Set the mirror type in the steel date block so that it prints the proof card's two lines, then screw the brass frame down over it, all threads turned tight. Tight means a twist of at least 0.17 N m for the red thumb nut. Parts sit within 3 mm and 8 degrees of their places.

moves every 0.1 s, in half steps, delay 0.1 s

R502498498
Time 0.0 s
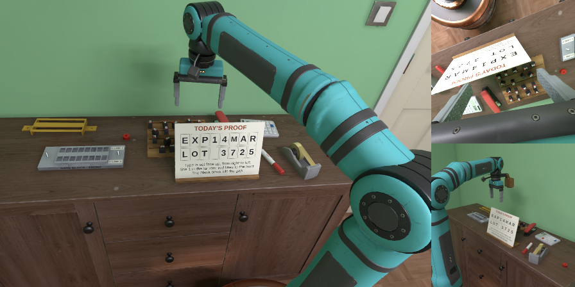C541 R501623430500600500400500496110

R496498506500502500500
R485498519500504500500
R467500539500520500500
R450500559500540500500
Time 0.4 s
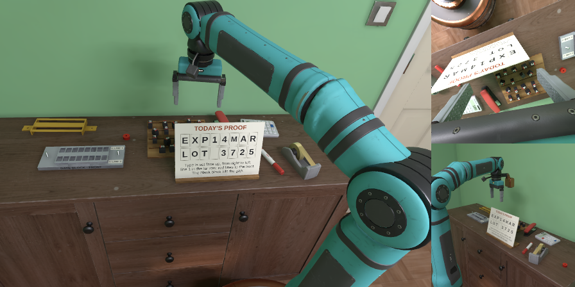C541 R500623431500600500400500497110

R440504574500560500500
R435506582500572500500
R432512584500578500500
R432518583500580500500
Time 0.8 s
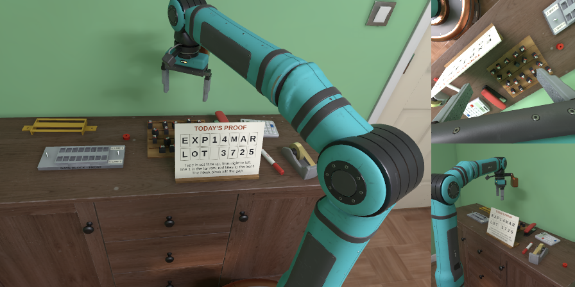C541 R489624445500600500405500532110

R434528581500582500500
R437536579500582500500
R443548574500580500500
R450558564501578501500
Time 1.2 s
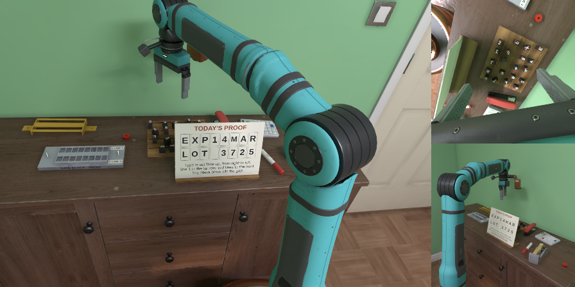C541 R479628458500600499427501569110

R462568549502568501500
R474568533502556501500
R486560520500538500500
R494550508
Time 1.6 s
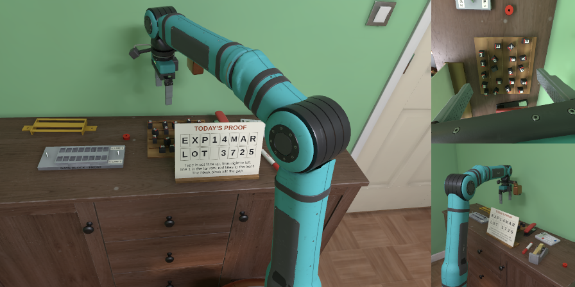C541 R471639467500600500462500592110

R499530502500508500500
hold
hold
R502498499
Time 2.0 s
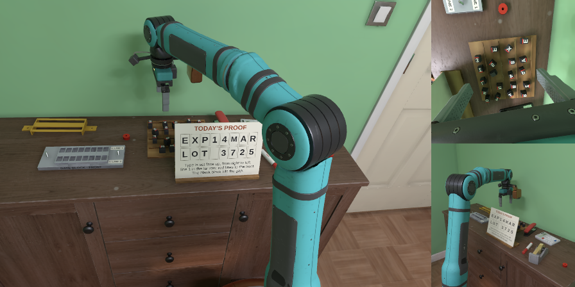C541 R470647469500600500471500596110

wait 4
R504494495
hold
hold
hold
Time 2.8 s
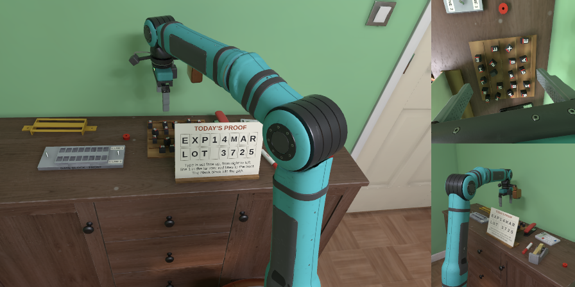C541 R470646468500600500470500596110

hold
R490498512500502500460
R475502526500504500460
R452522548500508500460
R436546562500512500460
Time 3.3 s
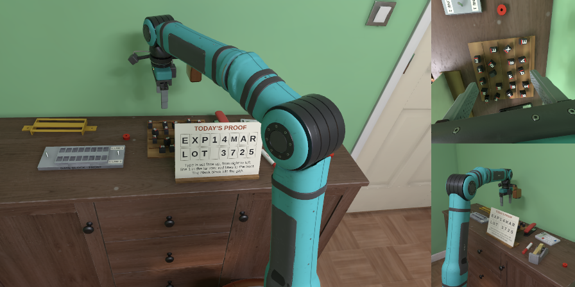C541 R469646470500600500471500596078

R436578563500516500471
R447602552502518501500
R467606533502516500500
R482594517502514500500
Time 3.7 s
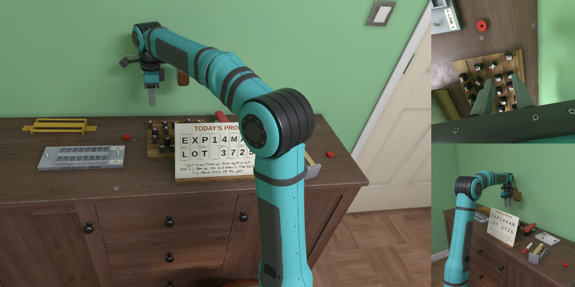C541 R459656480500600499478501598030

R493570505
R498548500
R502526498
R502508498
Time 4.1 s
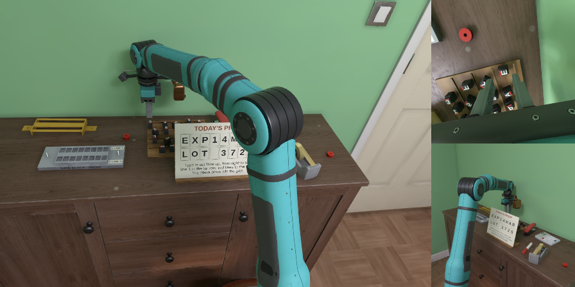C541 R456671483501600500485500599030

hold
hold
R502506498500502500500
R502516498
R502530498
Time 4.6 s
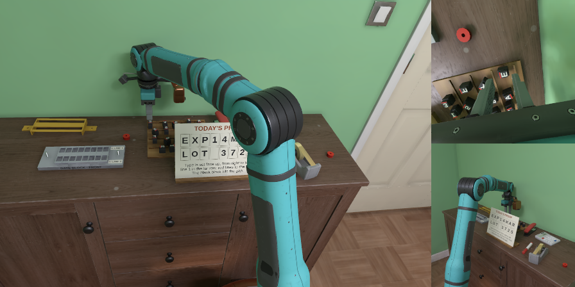C541 R456674483500600500486500599030

R502534498
R502534498
R502530498
R502522498
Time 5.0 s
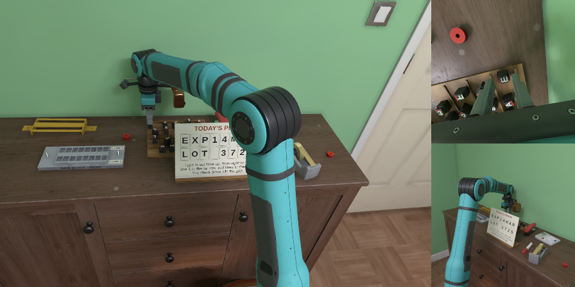C541 R456680483500600500486500599030

R502514500
R502506500
R502502498
hold
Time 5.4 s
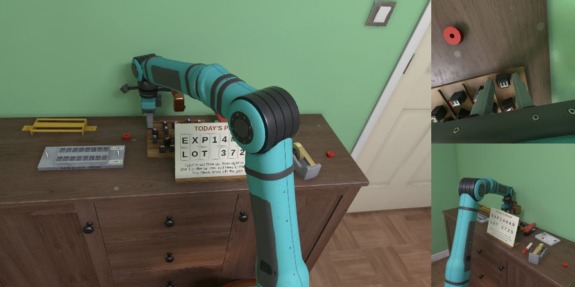C541 R456683483500600500486500599030

R500498498500500500469
hold
hold
R502498498
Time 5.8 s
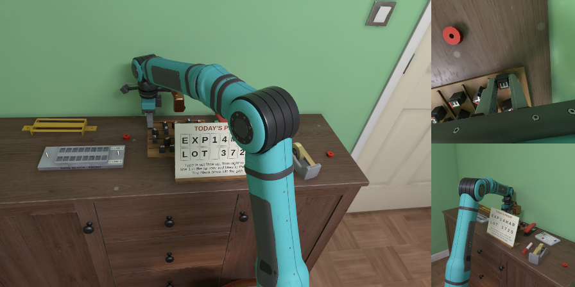C541 R456684483500600500486500599021

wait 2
R502482498
R500462498
R499428494
R492402485
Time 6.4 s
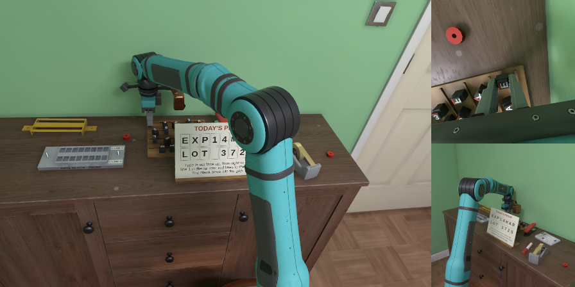C541 R456681483501600500486500599021

R473392460498500500500
R450400435498500498500
R430426410496500497500
R420454394496500497500
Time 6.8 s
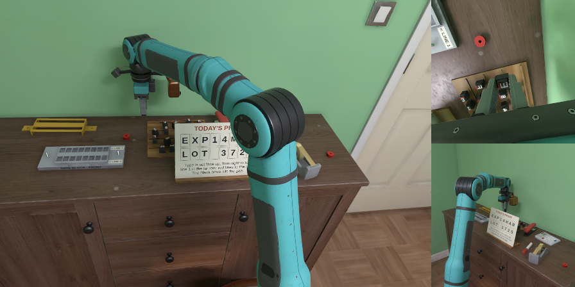C541 R450664476501600499487501599021

R415478385496500497500
R413496383496500497500
R416514388496500497500
R423528399496500497500
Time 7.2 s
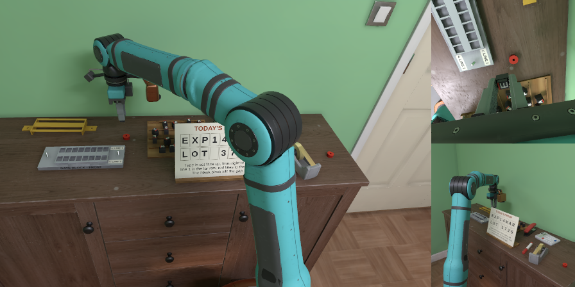C541 R435660457504600498487503599021

R442542422
R459552444
R480550469
R492538485
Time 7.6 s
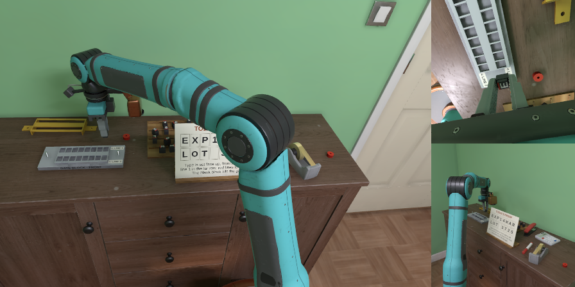C541 R425668444505600497487504599021

R499520496
R502506498500500500500
R502500498
hold
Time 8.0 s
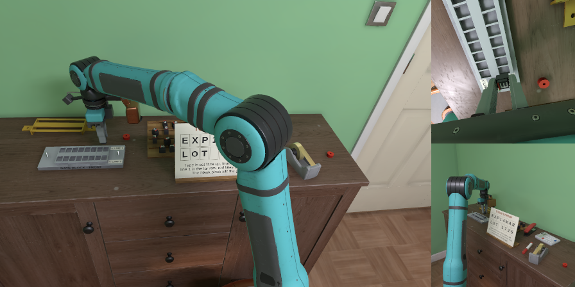C541 R424672443505600496487504599021

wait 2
R502502498
R502506498
R502510498
R502510498
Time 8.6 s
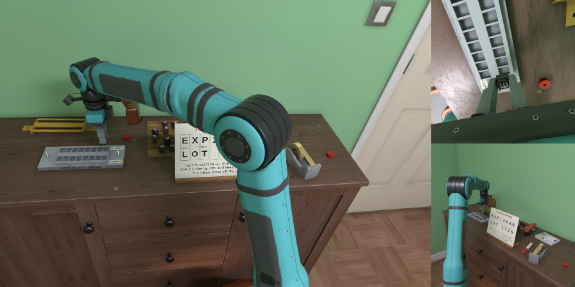C541 R425673443505600496487504599021

R502510498
R502512500
R504512501
R504512499
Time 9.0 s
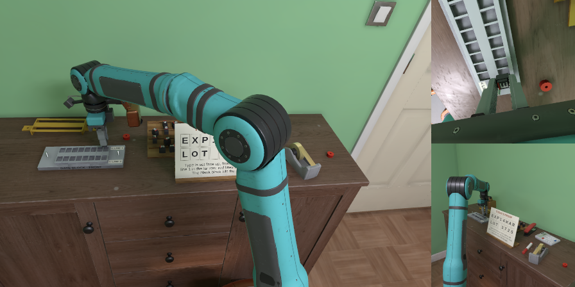C541 R425676443505600496487504599021

R502510498
R502510498
R500512498
R502512498
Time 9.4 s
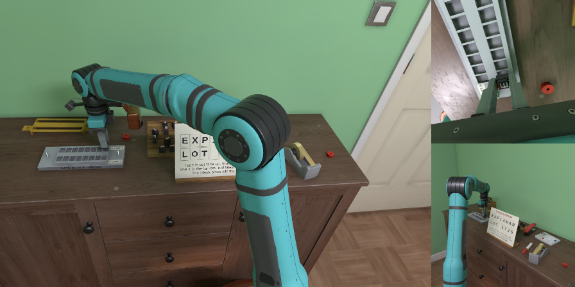C541 R425678443505600496487504599021

R502510498
R502508498
R500504500
hold
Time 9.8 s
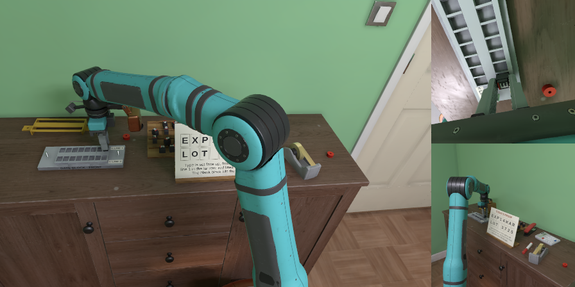C541 R425680443505600496487504599021

R498500502
hold
R500500500504498503500
R502504498505500507500
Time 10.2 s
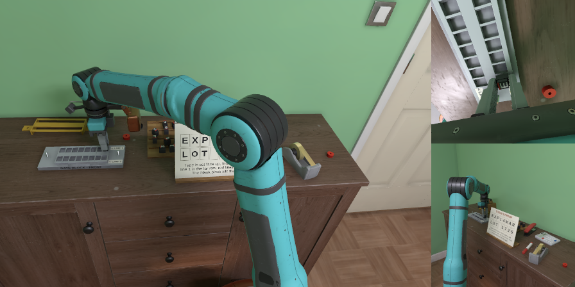C541 R424681444505600496487505599021

R502506498507500509500
R502506498505500509500
R502502498
R502500498502500502500
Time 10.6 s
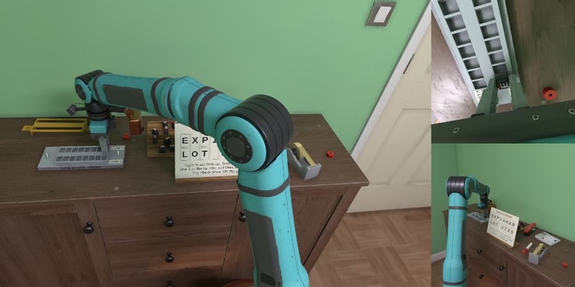C541 R425682443500600499486501599021

hold
hold
R502498498500500500510
hold
hold
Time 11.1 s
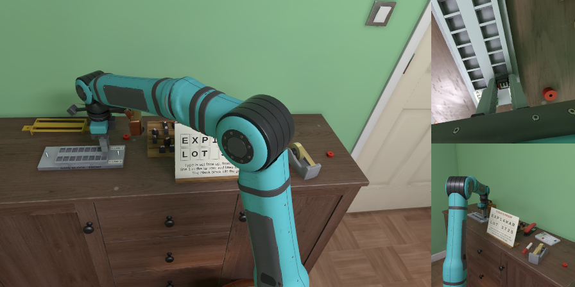C541 R425682443500600500486500599022

R502496498
R502490498
R502476498
R504452501502498500500
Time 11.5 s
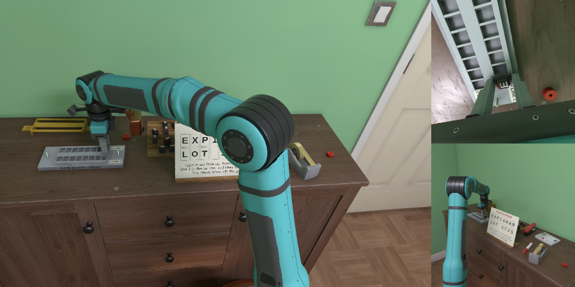C541 R425682444500600499486501599031

R511422506502490500500
R526402516500480500500
R553400537500464500500
R577416555500454500500
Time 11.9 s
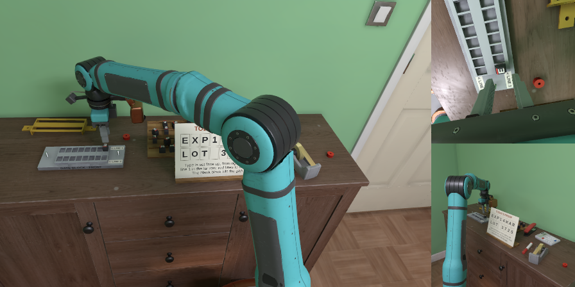C541 R426672445500600500481500598031

R598440572500448500500
R608468580500446500500
R612494584500446500500
R612516580500446500500
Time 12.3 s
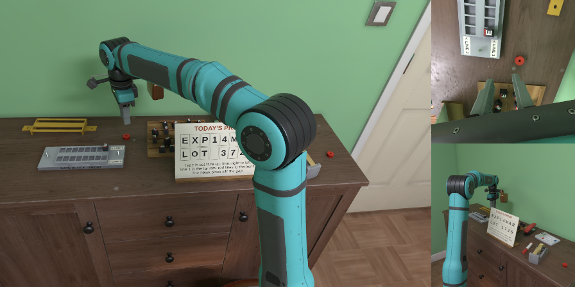C541 R443660458500600499450500587031

R601538573500448500500
R583556557501454498500
R556568539503466500500
R532568521503478500500
